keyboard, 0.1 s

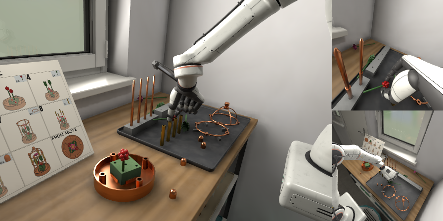R 68 363 878, -24 96 16, 50 -2 87, 10, tips 22 42 176, 23 86 178, 10 61 95, -14 58 84, -30 58 76. Base. Camera 412, 4 36 93, 99 -11 0

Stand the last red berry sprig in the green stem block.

> x10 middle 0 0 -2 ring -1 1 -1 little -1 1 -2
